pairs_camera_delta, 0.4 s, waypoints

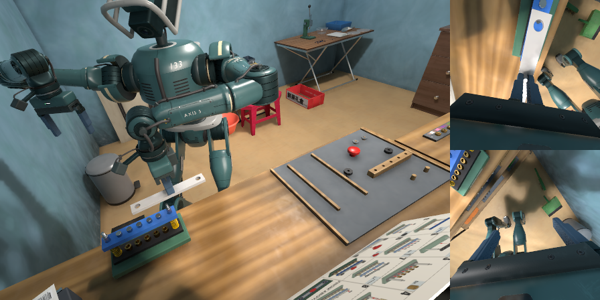R -481 -61 704, 13 79 60, -99 6 13, 110. L -153 104 608, 13 78 61, -46 -49 74, 9. Base. Camera 623, -13 -79 -60

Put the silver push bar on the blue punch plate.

R: position x=+0 y=-1 z=-1 | L: position x=-81 y=+28 z=-26 rotation rx=-0.5 ry=+0.6 rz=+0.4 grip=-9 | base forward=+0 left=+0 turn_left=+0.0
